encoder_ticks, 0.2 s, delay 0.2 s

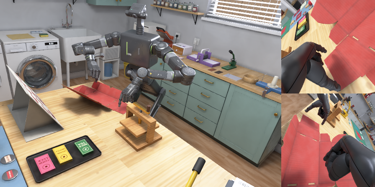R joints 72 42 -65 112 74 -58 -6, 479 -48 906, 17 9 -98, 36 92 15, 0, tips 21 44 80, 18 48 125, 6 44 75, -10 40 66, -22 39 60. L joints 65 61 -69 120 46 -65 50, 477 220 831, 1 0 -100, -98 22 -1, 69, tips 15 10 123, 16 -104 124, 6 -44 74, -10 -40 66, -22 -40 59. Torso joints 231. Base. Camera 1471 888 1522, -77 -44 -46, -53 84 10
2871,2520,1309,3318,2887,1384,1984,0,21,44,80,18,48,125,6,44,75,-10,40,66,-22,39,60,2783,2739,1263,3418,2574,1303,2614,69,15,10,123,16,-104,124,6,-44,74,-10,-40,66,-22,-40,59,231,0,0,2048

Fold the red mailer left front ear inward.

2945,2434,1284,3216,3063,1240,1742,0,21,44,80,17,48,125,6,43,75,-10,40,66,-22,39,60,2795,2741,1271,3426,2592,1287,2609,69,15,10,124,15,-105,123,6,-44,74,-10,-40,66,-22,-40,59,231,0,0,2048
